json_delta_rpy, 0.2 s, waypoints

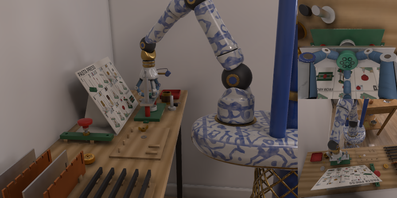R 433 -211 885, 1 0 -100, 53 85 0, 42, tips 0 -29 133, 25 14 132, -25 14 132. Base. Camera 207 1108 1273, 17 -94 -29, -99 -16 -5

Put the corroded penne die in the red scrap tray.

{"arm": {"position": {"x": 0.1, "y": 0.0, "z": 9.8}, "rotation": {"roll": 0.0, "pitch": 0.1, "yaw": 0.1}, "grip": 0.19, "thumb": {"thumb_x": 0.0, "thumb_y": 10.5, "thumb_z": -4.4}, "index": {"index_x": -14.6, "index_y": -8.4, "index_z": -7.9}, "middle": {"middle_x": 13.7, "middle_y": -7.2, "middle_z": -7.7}}, "base": {"forward": 0.2, "left": 0.0, "turn_left": 0.0}}
